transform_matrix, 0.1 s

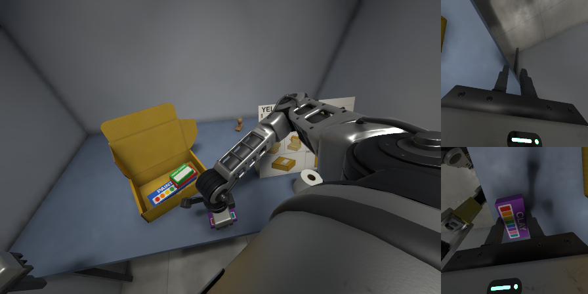R 245 -170 37, -4 -11 -99, 93 -38 0, 44. L 343 246 135, 10 0 -99, -40 92 -4, 24. Base. Head -39 45. Camera 104 -51 544, 56 -44 -70, -62 -78 0
right matrix: 0.373 0.927 -0.045 0.245 0.920 -0.376 -0.113 -0.170 -0.121 0.001 -0.993 0.037; gripper: 0.044
left matrix: -0.912 -0.397 0.104 0.343 -0.399 0.917 0.000 0.246 -0.095 -0.042 -0.995 0.135; gripper: 0.024
base: 0.000 0.000 0.000
head: -0.672 0.779

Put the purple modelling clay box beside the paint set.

right matrix: 0.374 0.926 -0.046 0.245 0.919 -0.377 -0.114 -0.170 -0.123 0.001 -0.992 0.082; gripper: 0.034
left matrix: -0.912 -0.397 0.104 0.343 -0.399 0.917 0.000 0.246 -0.096 -0.042 -0.995 0.135
